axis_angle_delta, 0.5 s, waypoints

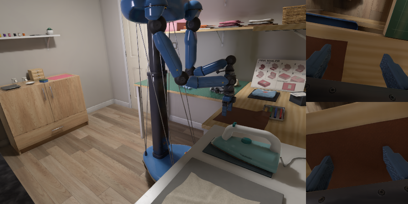R 443 69 833, -1 -1 -100, -1 100 -1, 94. L 365 282 930, 0 0 -100, 0 100 0, 94. Base. Camera 831 -1128 1380, -63 69 -36, 76 65 -6

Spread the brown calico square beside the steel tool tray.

right position: 0.0 0.2 -0.3; rotation: 0.73 -0.68 0.03 0.2
left position: 0.0 0.0 0.0
base: 0.0 0.0 0.0
